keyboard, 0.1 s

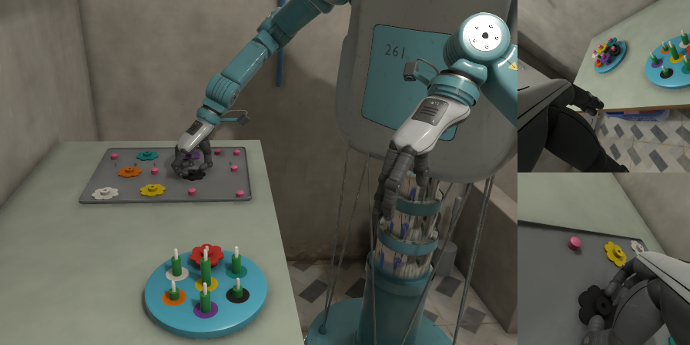R -154 504 994, 0 100 0, -77 0 -64, 19, tips 17 23 107, 17 71 108, 6 43 74. L 213 299 548, 0 100 0, 69 0 72, 96, tips 15 12 123, 21 -106 124, 4 -106 125. Base. Camera 1290, 1 44 90, 100 -2 0

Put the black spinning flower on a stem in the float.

R> f1
